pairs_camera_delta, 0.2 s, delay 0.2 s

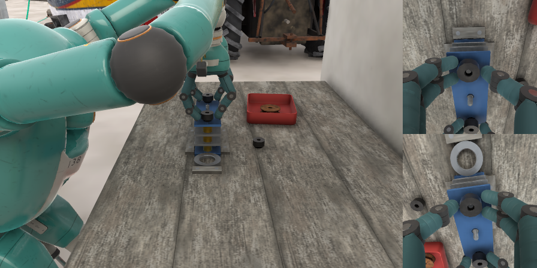R 14 -48 788, 1 89 45, -99 -4 11, 28, tips 0 -23 145, 12 22 146, -12 22 146. L 17 -98 897, 0 92 38, 99 4 -11, 27, tips 0 22 145, 12 -22 146, -12 -21 146. Base. Camera 385, -2 -91 -42

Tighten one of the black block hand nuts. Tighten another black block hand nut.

R: position x=+0 y=-1 z=+1 rotation rx=-0.8 ry=-48.4 rz=-24.6 grip=-6 thumb thumb_x=+0 thumb_y=+3 thumb_z=+0 index index_x=+0 index_y=-3 index_z=+0 middle middle_x=+0 middle_y=-3 middle_z=+0 | L: position x=+0 y=+0 z=+2 rotation rx=-0.3 ry=-50.2 rz=-20.5 grip=-5 thumb thumb_x=+0 thumb_y=-3 thumb_z=+1 index index_x=+0 index_y=+2 index_z=+1 middle middle_x=+0 middle_y=+2 middle_z=+1
